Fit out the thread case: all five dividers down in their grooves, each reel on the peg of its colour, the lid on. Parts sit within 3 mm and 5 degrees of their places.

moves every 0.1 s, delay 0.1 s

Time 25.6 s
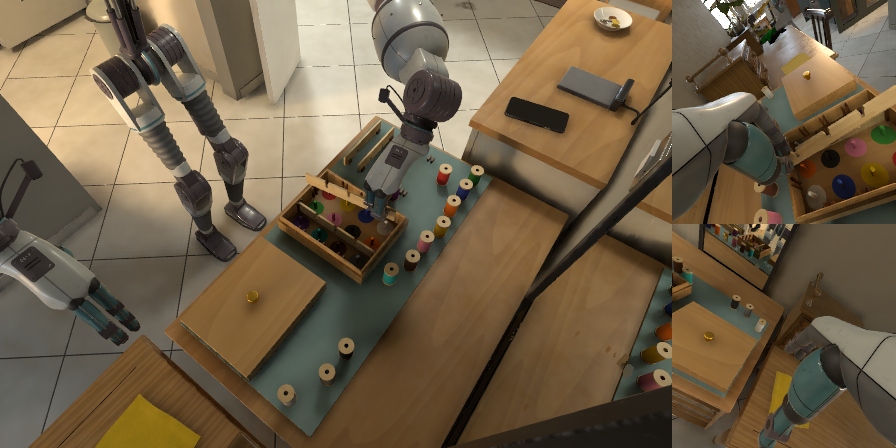C558 R399664310500600499579499439119t521486652i530630654m506630655e311524360 L520692375498600493557507582000t522452653i529432654m506433655e514630507

L500521500e495506493
L500514501e497504497
Le499502499
L500500500
hold
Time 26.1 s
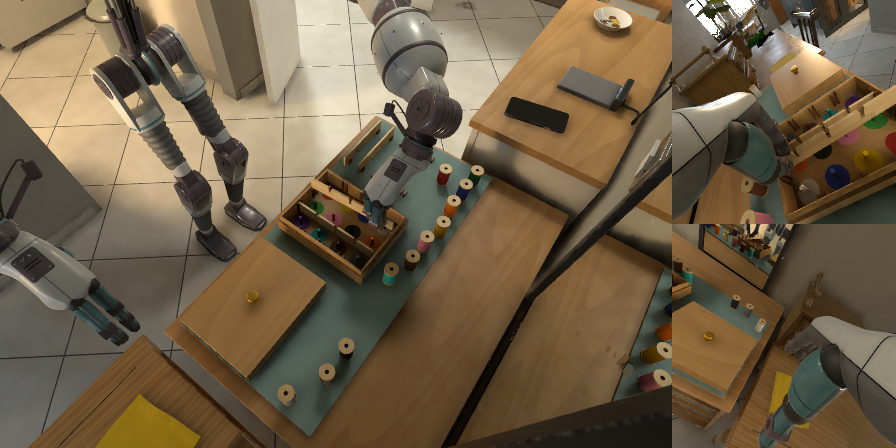C558 R399664310500600499579500439119t521486652i530630654m506630655e311524360 L520701375497600494562507578000t522452653i529432654m506433655e512633504

hold
L500501499500503501500
L499503499500506502500
L499505499
L500506500
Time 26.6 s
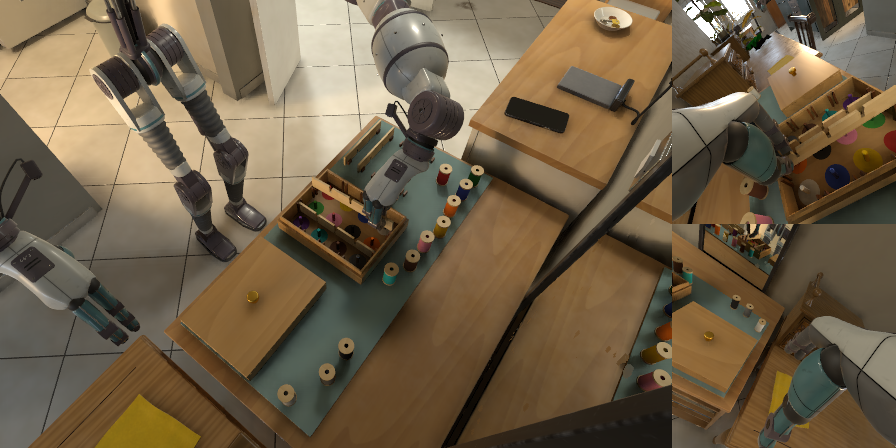C558 R399664310500600499579499439119t521486652i530630654m506630655e311524360 L520701375497600494564507576000t522452653i528432654m506433655e511633502

L500507500
L500509500
L500512500501500500500
L500515500
L500517500501500501500
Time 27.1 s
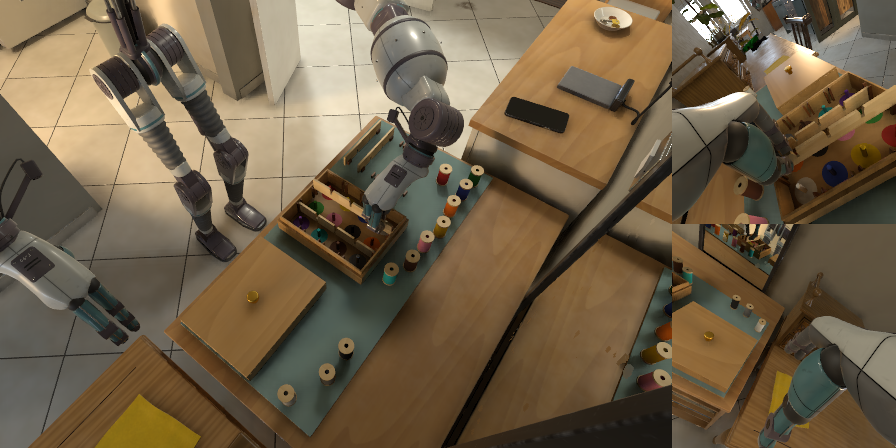C558 R399664310500600499579499439119t521486652i530630654m506630655e311524360 L520705375496600494566508575000t522452653i528432654m506433655e510635500

L501518500501500501500
L501516500501500501500
L500514500
L500509500
hold
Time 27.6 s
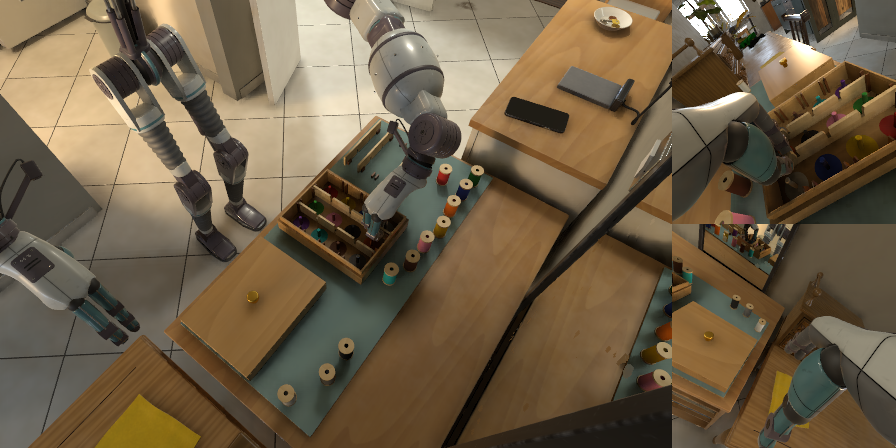C558 R399664310500600499579499439119t521486652i530630654m506630655e311524360 L519714375494600496566507575000t522452653i528432654m506433655e507639497

hold
Lt502483494i501512496m500506497
L500502500t501494498i500504499m500502499
Lt500501500i499500500m500499500
L500501500i499499500
L500500500m500499500
L500498500t500501500i500499500m500498500
L500491500t500503500i500497499m500496500e505493502
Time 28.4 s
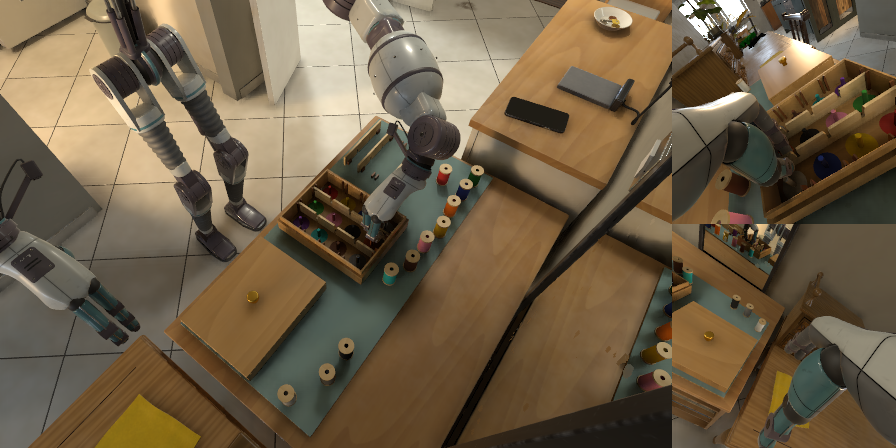C558 R399664310500600499579500439119t521486652i530630654m506630655e311524360 L519714375494600495566507575003t522454653i528430655m506432655e507640497

L500482500t500504500i500496499m500495500e507489504
L501470500500499500500e509485506
L500466500500498500500t500501500i501498500m500497500e510485509
L502475504500492500500e512489519
L504490510500486500500
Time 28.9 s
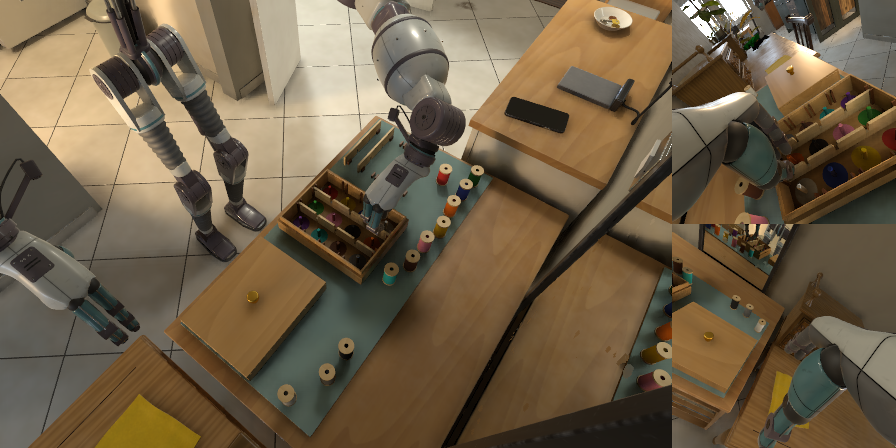C558 R399664310500600499579499439119t521486652i530630654m506630655e311524360 L520702375495600495564507576011t522458653i529426654m506426654e510634500

L508498518500482501500
L511498524499480501500t500501500
L513500529499480500500
L514500531500480500500
L514500531500480500500e509491544
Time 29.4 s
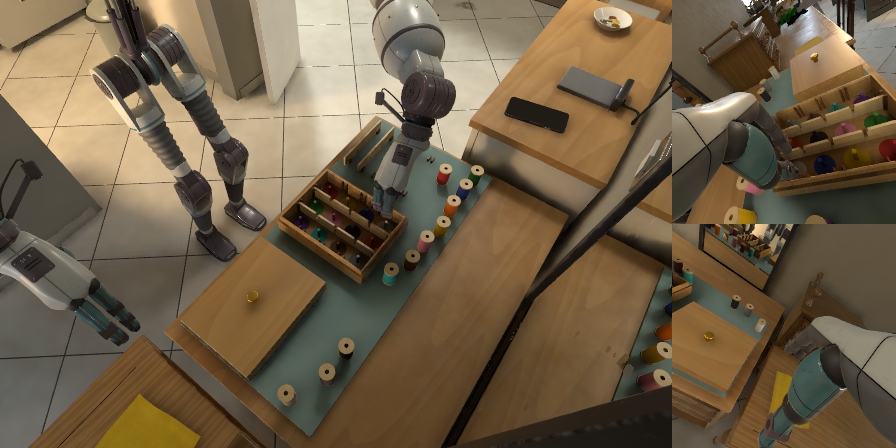C558 R399664310500600499579499439119t521486652i530630654m506630655e311524360 L525701386496600494536507593012t522458653i529426654m506426655e516633519

L514501531500480500500e508489542
L514500531500481500500
L514501531500481500500
L515500531500480500500
L515500531500480500500
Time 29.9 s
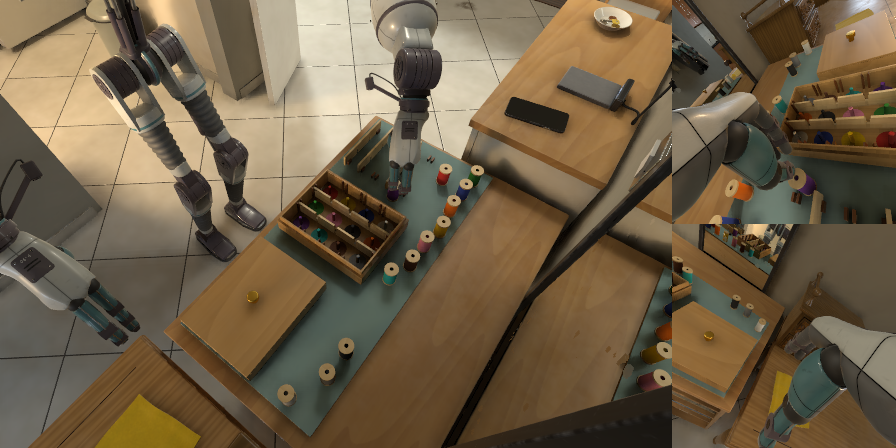C558 R399664310500600499579499439119t521486652i530630654m506630655e311525359 L532701402499600494502506600012t522458653i529426654m506426655e520628540

L514500531500480500500
L514500531500480499500
L514499530500480499500
L514500530500480500500
L514500530500480500500e495501526
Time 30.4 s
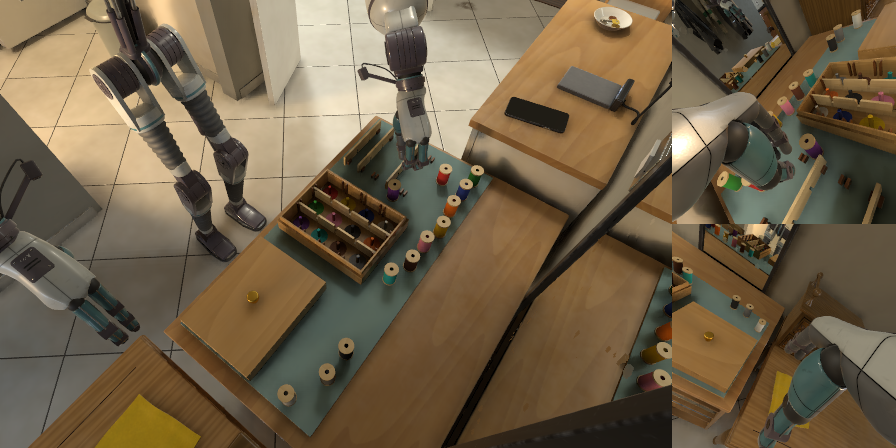C558 R399664310500600499579499439119t521486652i530630654m506630655e311524360 L539701417501600493467507594012t522458653i529426654m506426655e519628557

L515501531501480499500
L514500531501481499500
L513501530500481500500
L512502527500480500500
L510504521501481499500
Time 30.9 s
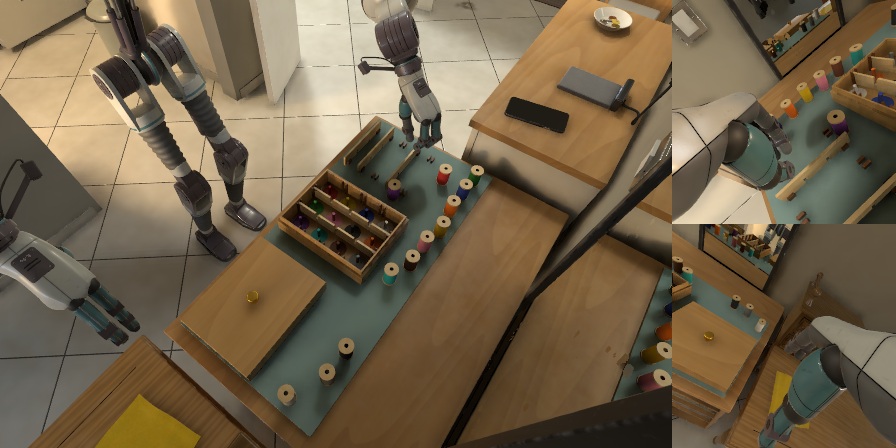C558 R399664310500600499579499439119t521486652i530630654m506630655e311524360 L547701433503600494437507577012t522458653i529426654m506426655e515629570

L507509513501483499500
L503514507501487499500
L500511502501493500500e499505496
L500505500e501500497
hold
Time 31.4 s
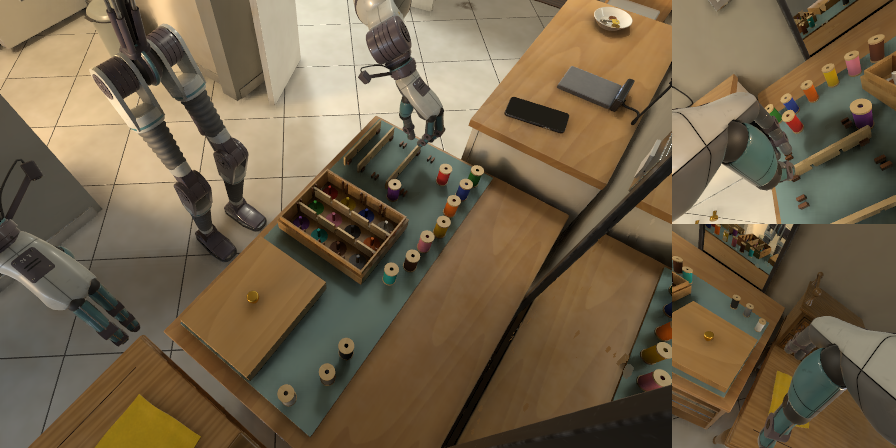C558 R399664310500600499579500439119t521486652i530630654m506630655e311524360 L549705438505600495421506561012t522458653i529426654m506426655e513633572

hold
hold
hold
L499508500
L499516500
L499523500
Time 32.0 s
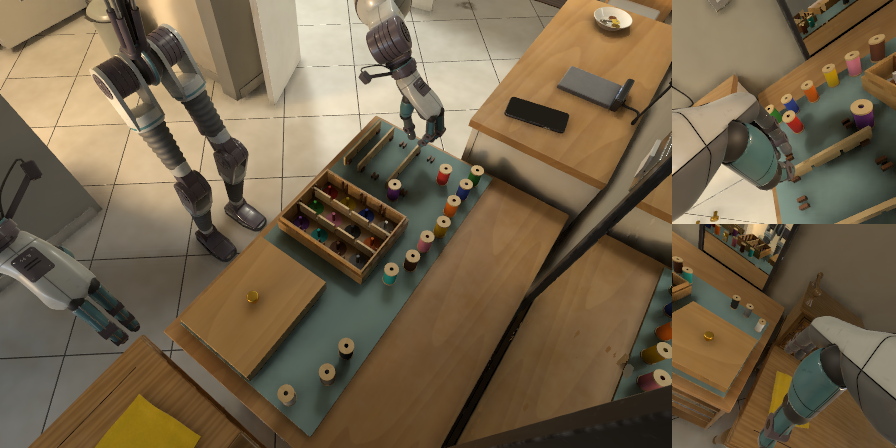C558 R399664310500600499579499439119t521486652i530630654m506630655e311524360 L549706438505600496421506562012t522458653i529426654m506426655e513633571

L500522499
L500519499
L499514500
L500506500
hold
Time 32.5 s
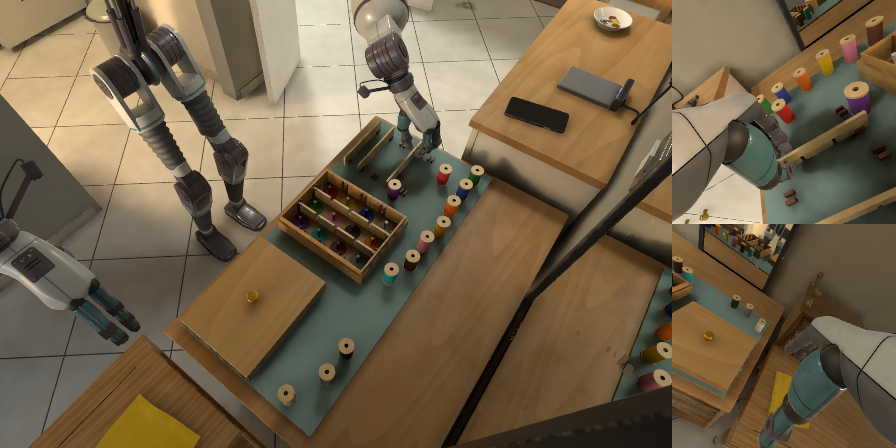C558 R399664310500600499579499439119t521486652i530630654m506630655e311524360 L549716438504600496421506562012t522458653i529426654m506426655e512638570

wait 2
Lt500499500m500502500
Lt500496500i500503501m500505500
Lm500505500
Lt500496500i500504500m500505500
Lt500496500i500506500m500505500
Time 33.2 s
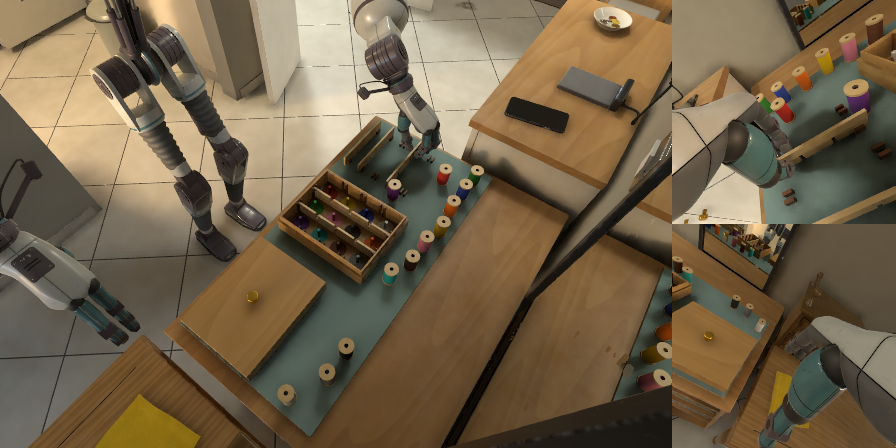C558 R399664310500600499579500439119t521486652i530630654m506630655e311524360 L549717438505600496421506562006t522456653i529428655m506430655e512638570

Li500506500m500501500
Lt499500500i500502500m500501500
Lt500491497i500505497m500504498
Lt502482493i500511494m500507496
Lt503476490i500515493m501509495
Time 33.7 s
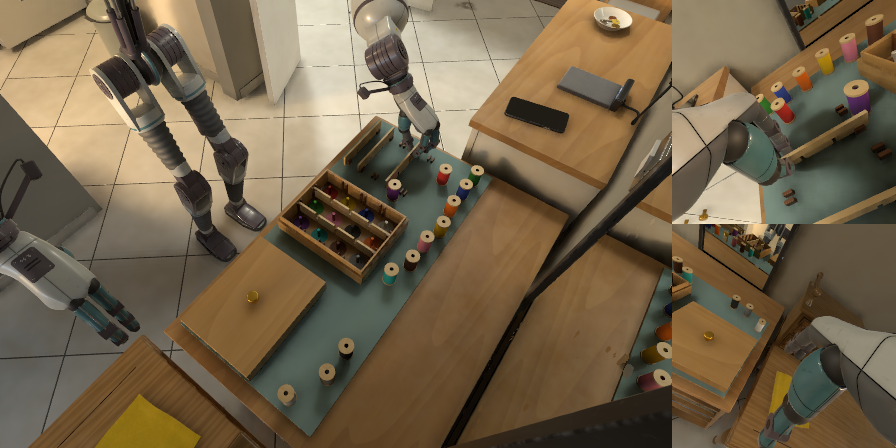C558 R399664310500600499579500439119t521486652i530630654m506630655e311524360 L549716438505600496421506562002t521454653i529432655m506432655e512638570

hold
hold
L500499500t502478492m500509496
L500493500
L500484500e504490503
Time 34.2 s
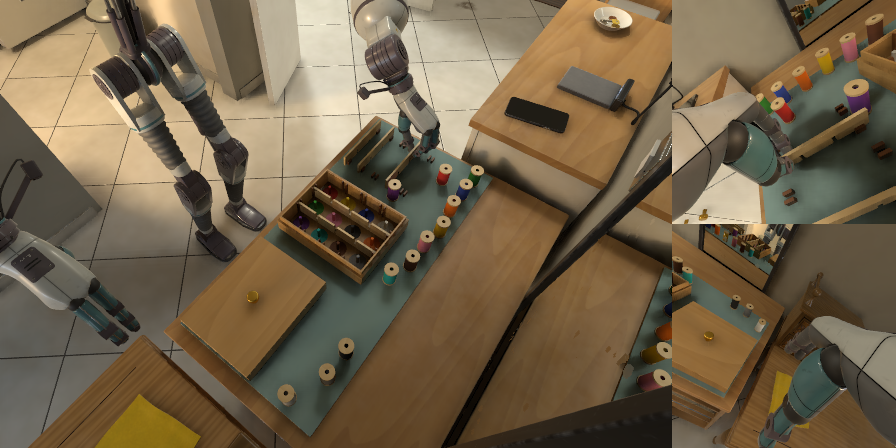C558 R399664310500600499579499439119t521486652i530630654m506630655e311524360 L549717438505600496421506562000t522452652i531433654m506432654e512638570

L500470500e506484504
L499460499e506482505
L496458497e506484503
L491462493e505488499
L478477485e504497490
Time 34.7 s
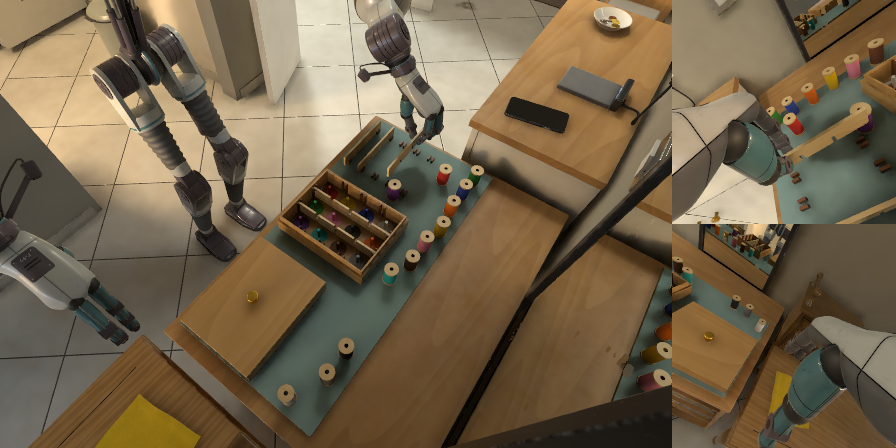C558 R399664310500600499579499439119t521486652i530630654m506630655e311524360 L548701438505600495421507562000t522452653i531433654m506432654e514631571

L466488475e503506480
L456499470e502513472
L455500467e501515468
L454499467e500515465
L454500468501501499500e499516463
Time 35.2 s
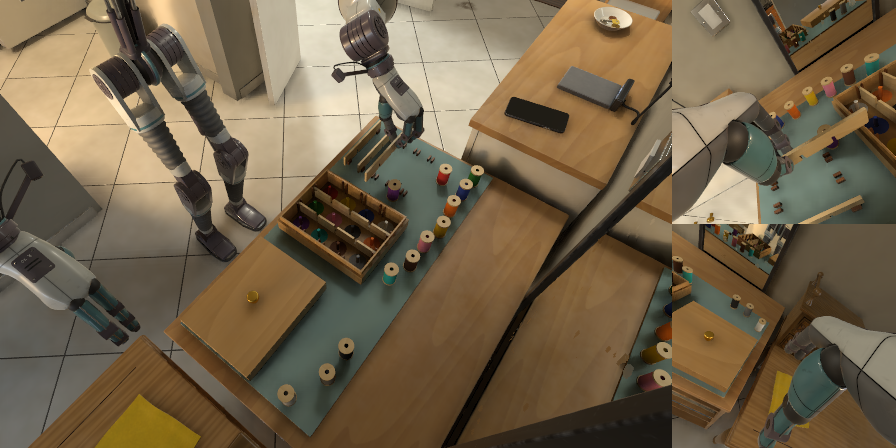C558 R399664310500600499579500439119t521486652i530630654m506630655e311524360 L534695428505600496421506562000t522452653i531433654m506432654e515634561

L453501468e498516462
L454500467e496515460
L454500467e494514458
L455502469e493514459
L462505474e493514465
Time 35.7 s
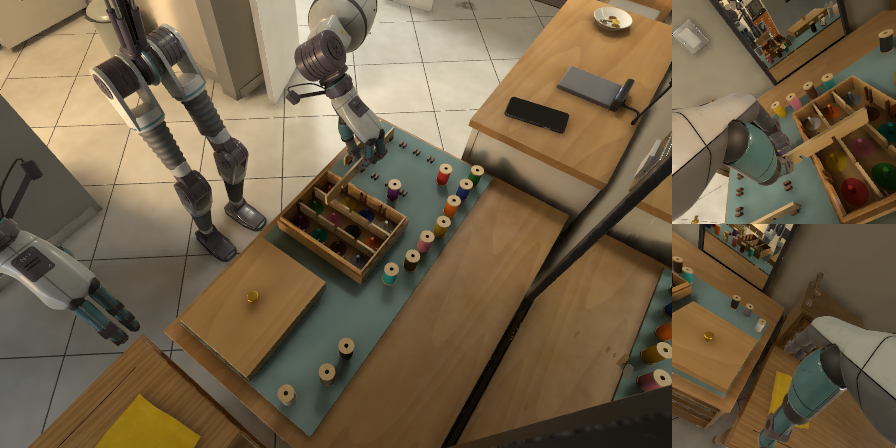C558 R399664310500600499579500439119t521486652i530630654m506630655e311524360 L508695410506600496422507562000t522452653i531433654m506432654e514642541

L472509481e493512474
L486514490
L495515496
L500511500
hold
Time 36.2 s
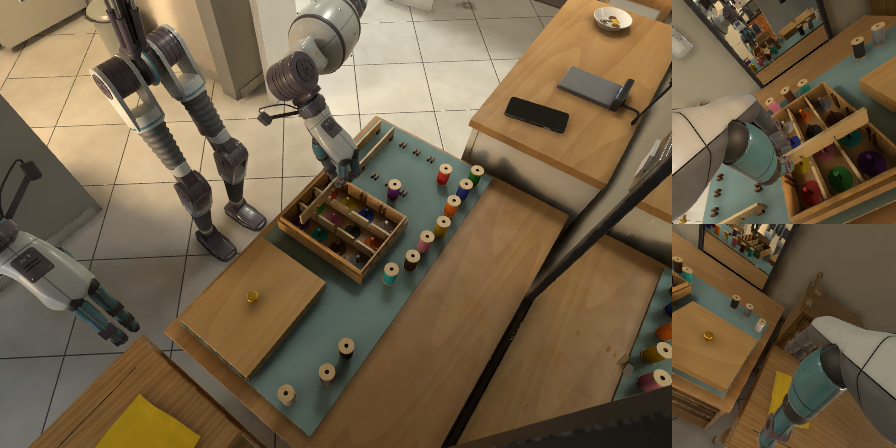C558 R399664310500600499579499439119t521486652i530630654m506630655e311524360 L496700401506600497422506562000t522452653i531433654m506432654e511648530

hold
hold
L500501499502501501500
L500502499504501501500
L500503499
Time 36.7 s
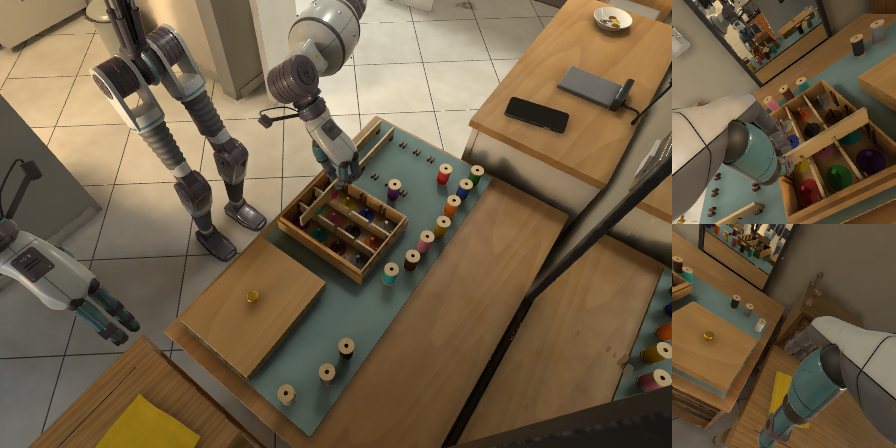C558 R399664310500600499579499439119t521486652i530630654m506630655e311524360 L496701401505600497422506563000t522452653i531433654m506432654e510648530

L500505500
L500508500
L500509500
L500512500
L500515501t503478491
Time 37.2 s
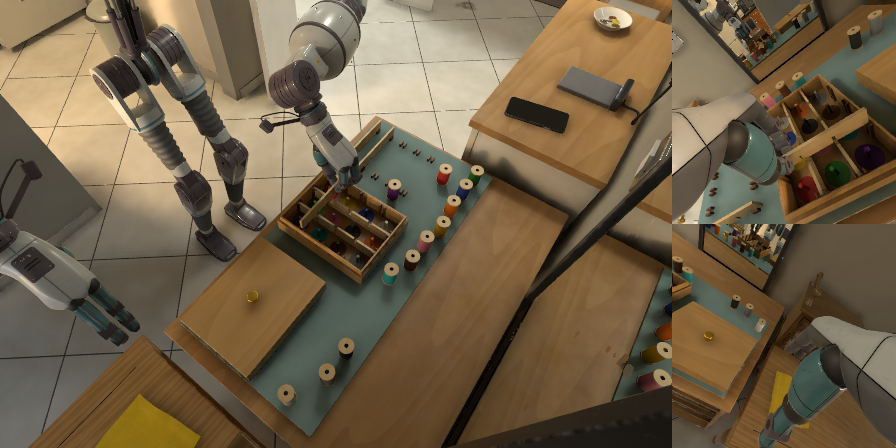C558 R399664310500600499579499439119t521486652i530630654m506630655e311524360 L496704401505600500422504563000t522452653i531433654m506432654e510649529

L500518501499500501500
L500518501e497505504
L501516500e498503502
L501513500
L500509500
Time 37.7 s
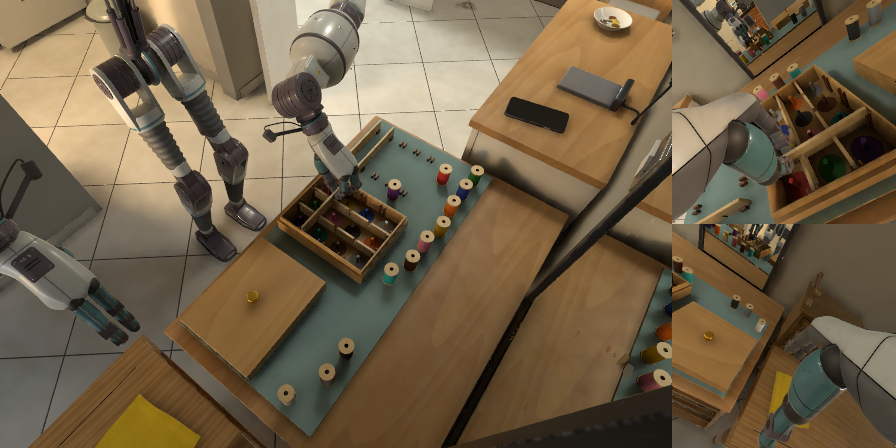C558 R399664310500600499579499439119t521486652i530630654m506630655e311524360 L496712401504600499422503563000t522452653i531433654m506432655e508652530

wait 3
L500501500t502483494i499511496m501507497
Lt501494498i499504499m500503499
Lt500501500i500499500m500499500
L500500500
Lm500499500
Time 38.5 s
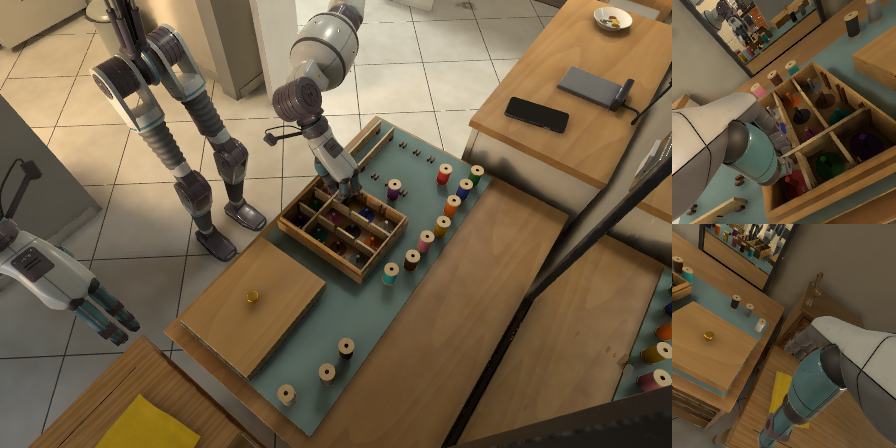C558 R399664310500600499579499439119t521486652i530630654m506630655e311524360 L496714401504600499422504563001t522453653i530432655m506432655e508653530

L500497500t500501500i500499500m500499500
L500490500t500503500i500497500m500497500
L500481500t500504500i500496500m500496500
L501471501t500503500i500497500e508487500
L503467504t500501500m500498500e510484503
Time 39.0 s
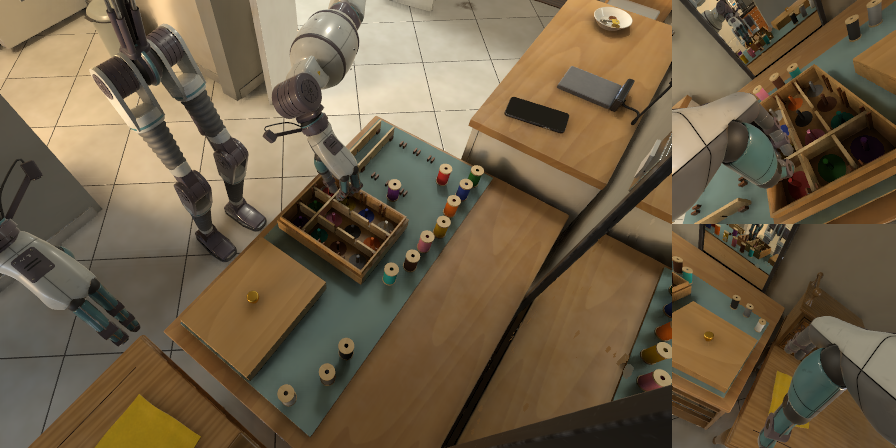C558 R399664310500600499579499439119t521486652i530630654m506630655e311524360 L496711401504600499422504563008t522456653i531428654m506428655e508652530

L511475515e510485516
L519490529i499499500e508489532
L528498541499500500500t499501500e507488547
L533499547e506486555
L535499550499499500500e504484557
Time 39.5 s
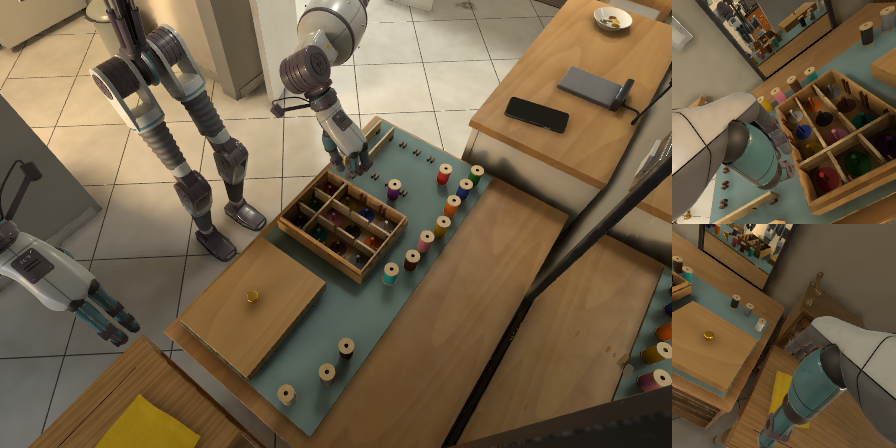C558 R399664310500600499579500439119t521486652i530630654m506630655e311525360 L503701411504600498423504563011t522458653i530426654m506426655e513645541

L533501550499499500500e501483556
L534500549499499500500e499481555
L534500548499499500500e496479554
L534501548e494479552
L532503546499500500500e493479547
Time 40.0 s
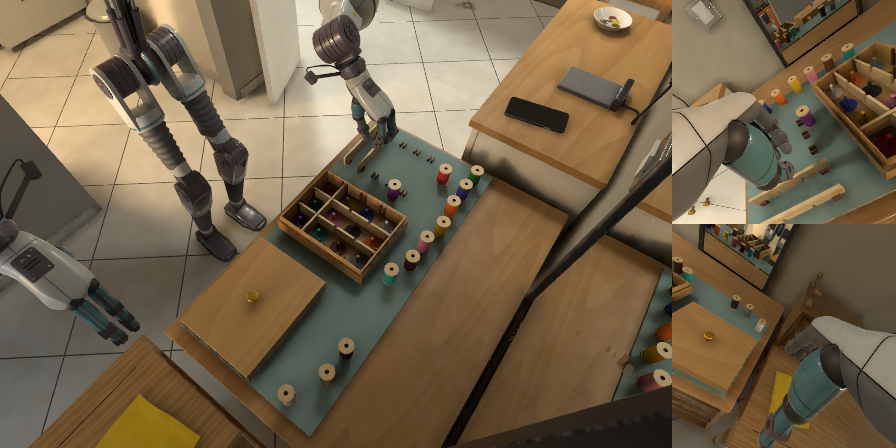C558 R399664310500600499579499439119t521486652i530630654m506630655e311525360 L520701436505600497422506562012t521458653i530426654m506426655e513636570

L524510536
L515514523
L507510510
hold
L500501500
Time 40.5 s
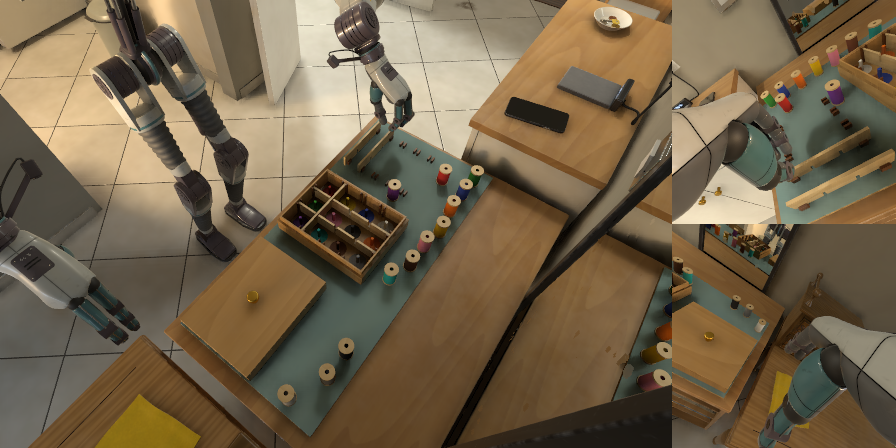C558 R399664310500600499579499439119t521486652i530630654m506630655e311524360 L531705452505600496422506562012t521459653i530426654m506426655e510630585

hold
L500501500
L500508500
L500515499
L499521499
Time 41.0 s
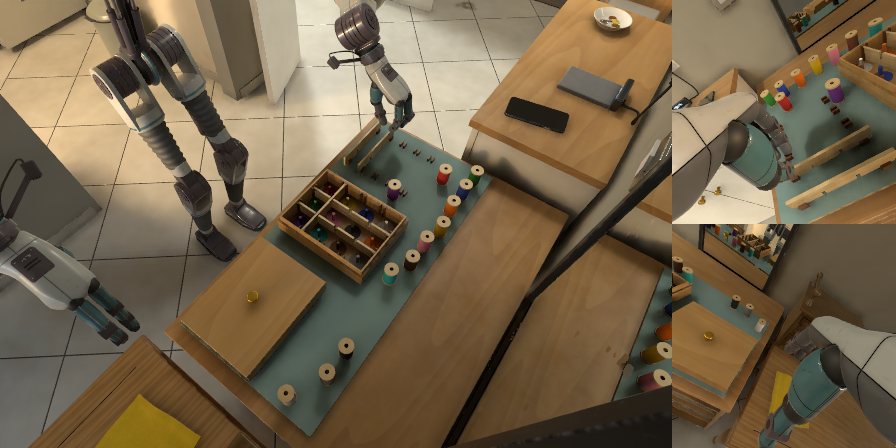C558 R399664310500600499579499439119t521486652i530630654m506630655e311524360 L531706452505600496422506562012t521459653i530426654m506426655e509631585

L499522499
L500519500
L501513501
L500506500
hold
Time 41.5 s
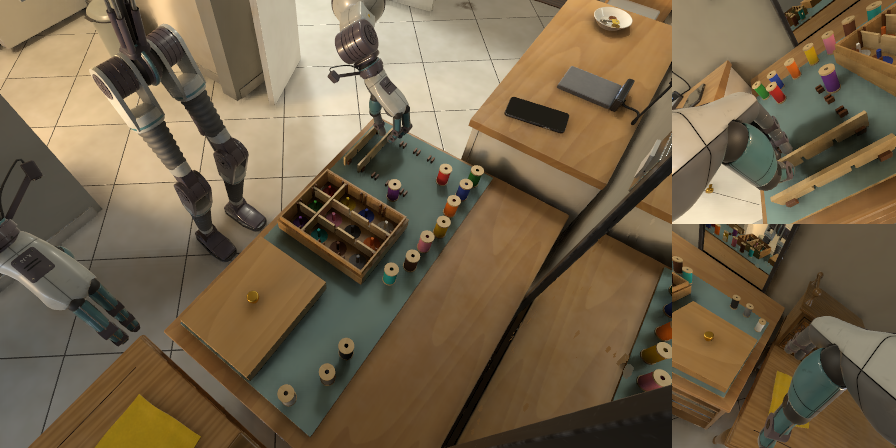C558 R399664310500600499579499439119t521486652i530630654m506630655e311524360 L531716452505600496422506562012t521459653i530426654m506426655e508635584

hold
hold
Lt500498500i500503500m500504499
Lt500496500i500505500m500506499
hold
Lt500496500i500505500m500504500
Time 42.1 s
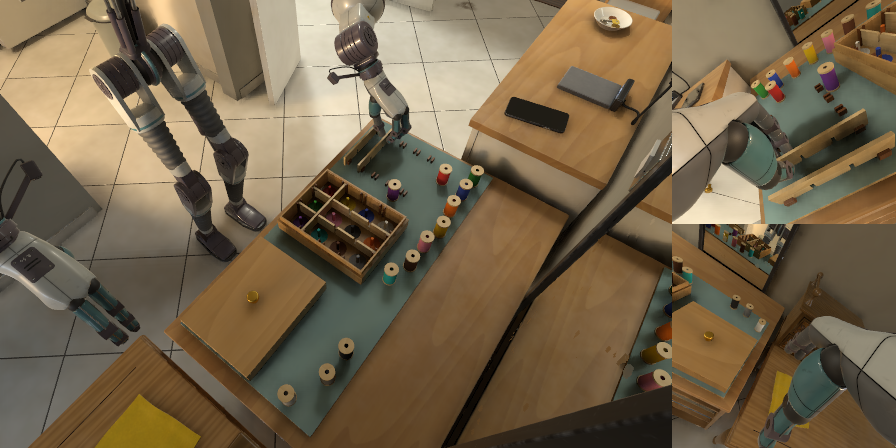C558 R399664310500600499579499439119t521486652i530630654m506630655e311524360 L531717452505600496422506562008t521457653i530428655m506429654e508635584

Lt500497500i500505500m500501500
Lt500501500i500503500
Lt501492498i500505498m500502499
Lt502483494i500510495m500505497
Lt503476490i500514493m501507496
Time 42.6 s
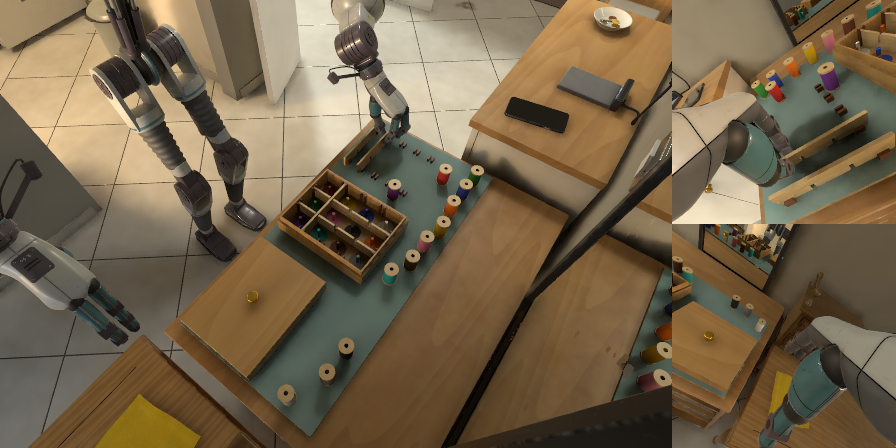C558 R399664310500600499579500439119t521486652i530630654m506630655e311524360 L531716452505600496422506562003t521455653i530433655m506432654e508635584

Lt503478491
Lt502478492i499515494m501508497
Lt502479492
hold
hold
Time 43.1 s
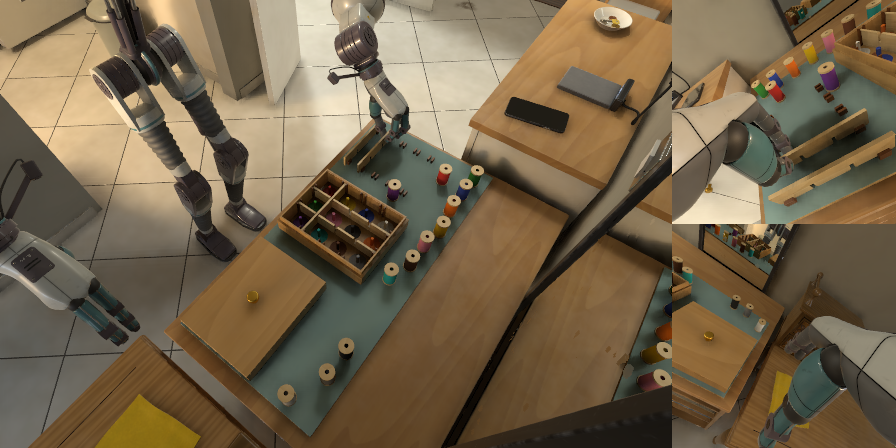C558 R399664310500600499579499439119t521486652i530630654m506630655e311524360 L531717452505600496422506562000t522452652i530433654m506432654e508635584

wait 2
L500496500
L500489500e503492501
L500477500
L500465500
L499459498
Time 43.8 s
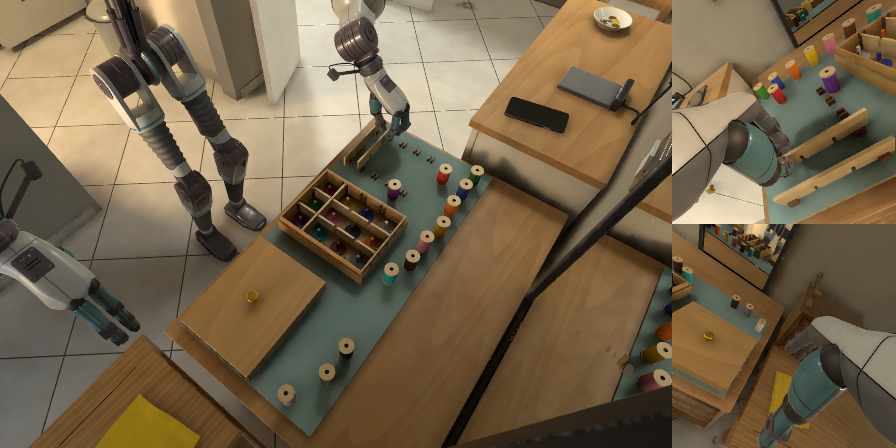C558 R399664310500600499579499439119t521486652i530630654m506630655e311524360 L531712452505600496422507562000t522452652i530433654m506432654e509633584

L498459494
L494468483e508493486
L488482468e510504470
L482495455e510514455
L480500449e509519448
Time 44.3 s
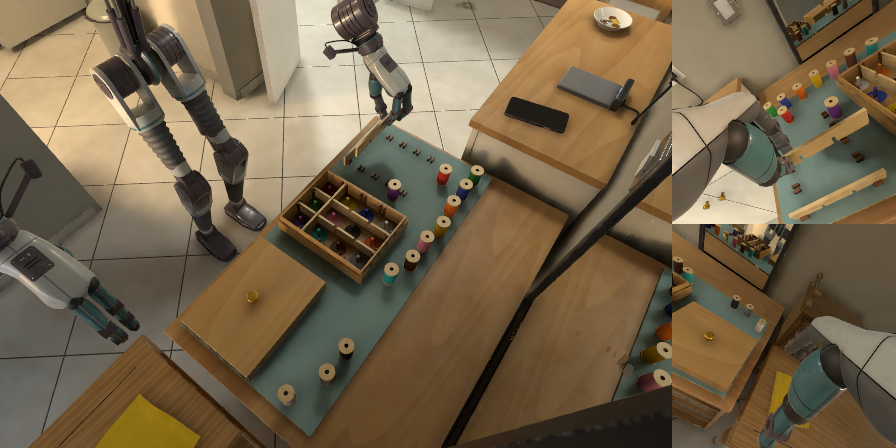C558 R399664310500600499579499439119t521486652i530630654m506630655e311524360 L529696447505600495422507562000t522452652i530433654m506432654e512629580

L480499447e507518446
L479500448e504517445
L479500449e502516445
L479500449e499514445
L479501449500500499500e497513445
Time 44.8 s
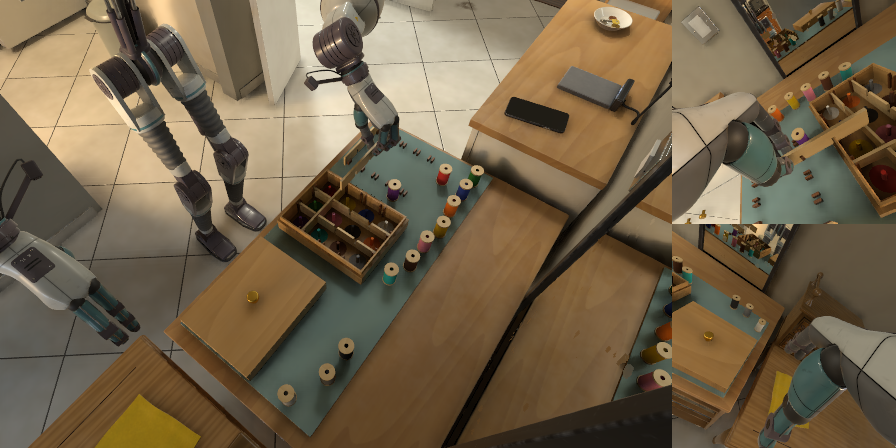C558 R399664310500600499579499439119t521486652i530630654m506630655e311524360 L518695419505600496422506562000t522452652i530433654m506432654e515638553

L479498448e495510445
L481502454e493509451
L484506463e492509461
L491511476
L495516489
